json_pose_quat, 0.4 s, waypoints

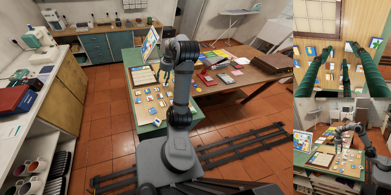R 604 -89 76, 6 3 -100, 77 -63 3, 70. Base. Head -10 52. Camera 14 156 647, 60 -11 -79, -18 -98 0
{"arm": {"position": [0.604, -0.089, 0.076], "rotation": [0.001, -0.903, -0.428, -0.033], "gripper": 0.070}, "base": [0.000, 0.000, 0.000], "head": [-0.176, 0.912]}

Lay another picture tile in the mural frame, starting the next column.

{"arm": {"position": [0.485, -0.122, 0.055], "rotation": [0.027, -0.952, -0.282, 0.114]}, "head": [-0.178, 0.912]}
